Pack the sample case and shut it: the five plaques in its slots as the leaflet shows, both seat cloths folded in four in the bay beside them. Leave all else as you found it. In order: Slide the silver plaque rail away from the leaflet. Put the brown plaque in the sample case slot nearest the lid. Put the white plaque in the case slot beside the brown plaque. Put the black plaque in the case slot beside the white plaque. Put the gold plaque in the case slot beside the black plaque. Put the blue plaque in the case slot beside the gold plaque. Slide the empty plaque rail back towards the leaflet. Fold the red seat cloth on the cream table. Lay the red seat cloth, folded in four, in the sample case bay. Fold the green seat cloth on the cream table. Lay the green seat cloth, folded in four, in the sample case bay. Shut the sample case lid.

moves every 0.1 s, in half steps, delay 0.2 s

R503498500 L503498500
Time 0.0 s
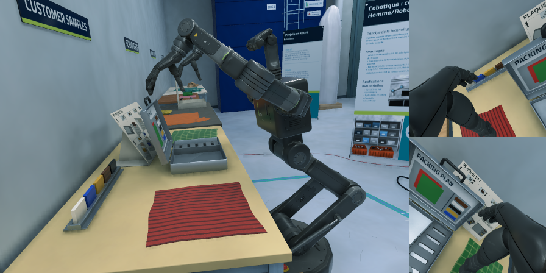C515 R482513598500600500401500484096t515488623i521606624m504606625r487607622l472604602e542486669 L467517491500600500599500516096t515512623i521394624m504394625r487393622l472396602e542511452

hold
Li501500500r500511501l500502501
Li502500500m501500500r500542494l502524507
Li502500500m502500500r502563467l506554496
Lr503549448l507560468
Lr502522458l505537455
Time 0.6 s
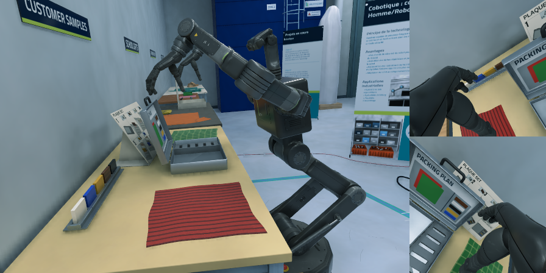C515 R482513598500600500401500484096t515488623i521606624m504606625r487607622l472604602e542486669 L467517491500600500599500516096t515512623i522395624m505394625r487425619l473412608e542511452

Lr501503481l501510466
Ll500500486
Li501502501r500499495l500499494
R502506511 L505504488500498500500t500494501i500509501m500506500
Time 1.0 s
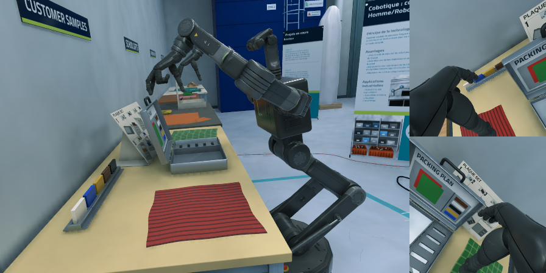C515 R482513598500600500401500484096t515488623i521606624m504606625r487607622l472604602e542486669 L467517491500600500599500516096t515512623i523394624m506394625r490461571l478462564e542511452

R503520530 L507516469500496500500t500489501i500514501m500512500
R504540555 L512534441500492500500t500488501i500512500m500512500
R506558578 L516548419500488500500t500487500i500510500m500512500
R505570592 L519556402500486500500t500488500i500511500m500512500
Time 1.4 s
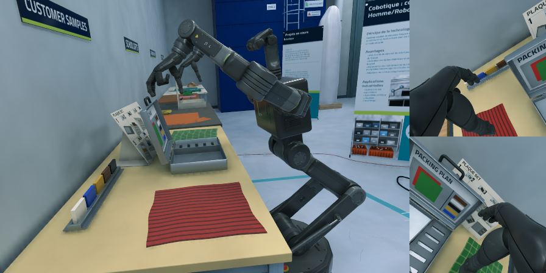C515 R482516601500600500401500484096t515488623i521606624m504606625r487607622l472604602e543487671 L468519487500600500598500518084t515504624i523407626m506403625r490460566l478461560e543512450

R506572597 L520558396500486500500t500487500i500511500m500512500
R506574599 L520560393500486500500t500494500i500501500m500502500e560538454
R506574599 L520560393500486500500t501480498i500508499m500509498r500500498l500500498
R505574598 L521560395500484500500t500498500i500502500m500504500r500500499l501500500
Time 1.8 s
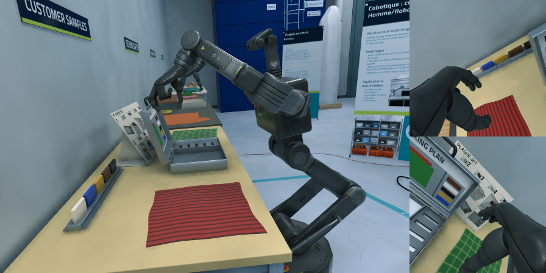C515 R483530619500600499401500484096t515488623i521606624m504606625r487607622l472604602e548502685 L471530468500600500596500526055t515489624i523420626m506417625r490460566l479461560e552520440

R505574598 L521562395499484501500t500490499i500508499m500507499r500500499l501500499
R506576597 L520562393499486501500t499506501i500499500m500500501r500500501l500500501
R506574597 L520560396500486500500i500498500
R511564578 L520560393500484500500
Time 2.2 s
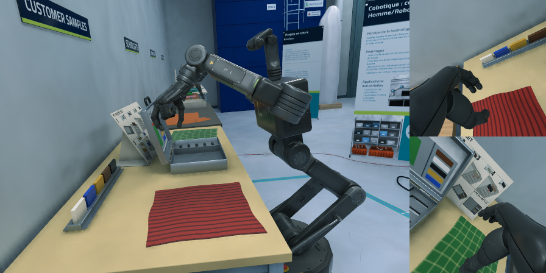C515 R484545638500600499401500484096t515488623i521606624m504606625r487607622l472604602e555525696 L474543448500600500593500536039t515479624i523425625m506423624r490460565l479461559e563528433

R520544546 L520560396500486500500
R529508496 L518560395500486500500
R530470443 L520560393499486501500e532512490
R530442408 L520560393499484501500
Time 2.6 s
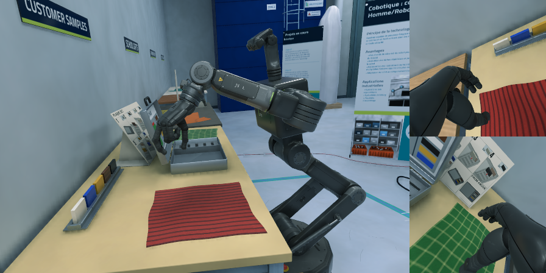C515 R487556651500600499401500484096t515488623i521606624m504606625r487607622l472604602e562548699 L478555427500600500589500545047t515484625i523422625m506422625r490460566l478461560e572534429

R530434395 L520560393499484501500
R532436395e468376480 L517562393500484500500
R529438398e468380470 L517560396500486500500
R526448412 L518560398500486500500
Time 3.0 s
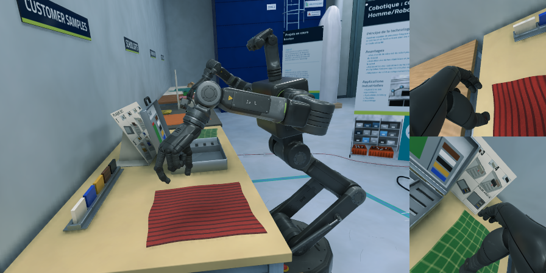C515 R492546634500600500401500484096t515488623i521606624m504606625r487607622l472604602e558534698 L481567406500600500584500554047t515484625i523422625m506422625r490460566l478461560e577537428

R519458434 L519558399499486501500
R513474461 L516550413499488501500
L512536435499490501500
L505520463
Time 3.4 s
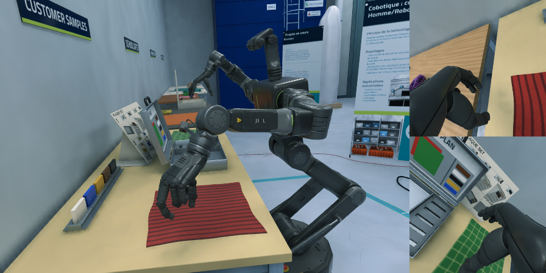C515 R497537618500600501401500484096t515488623i521606624m504606625r487607622l472604602e553513692 L484580385500600501578499562047t515484625i523422625m506422625r490460566l478461560e577540428

L504506486497496500500
hold
L501496501
L501496501500500500500
